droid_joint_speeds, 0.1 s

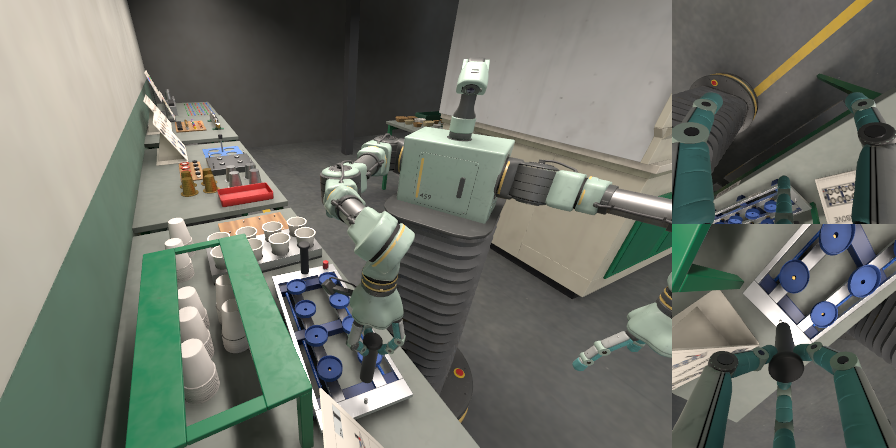R joints 92 -5 -84 48 -132 118 31, 595 47 215, -1 -1 -100, -95 31 1, 22, tips 0 -17 145, 17 11 146, -17 10 146. L joints 106 80 -99 112 -124 116 44, 386 458 218, 0 0 -100, 62 78 0, 142, tips 0 82 147, 71 -41 147, -71 -41 147. Torso joints 388. Base. Camera 972 207 708, -73 -48 -49, -56 83 2

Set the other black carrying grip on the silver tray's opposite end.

[0.01, -0.01, 0.00, -0.04, 0.01, 0.00, -0.03, 0.95, 0.000, 0.000, 0.000, 0.000, 0.000, 0.000, 0.000, 0.000, 0.000, 0.00, -0.01, 0.00, 0.01, 0.00, 0.00, 0.01, 0.00, 0.000, 0.000, 0.000, 0.000, 0.000, 0.000, 0.000, 0.000, 0.000, 0.000, 0.000, 0.000, 0.00]
